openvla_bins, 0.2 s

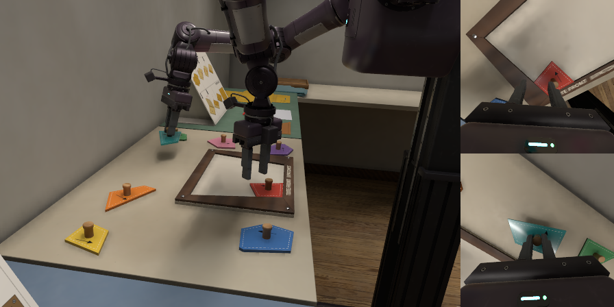R -180 -70 1080, -23 95 24, -49 -32 81, 17. L 57 40 836, -5 94 34, 74 -19 65, 44. Base. Camera 384, 5 -94 -33

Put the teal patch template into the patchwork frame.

164 133 115 127 149 136 0 96 133 109 130 94 116 103 128 128 128
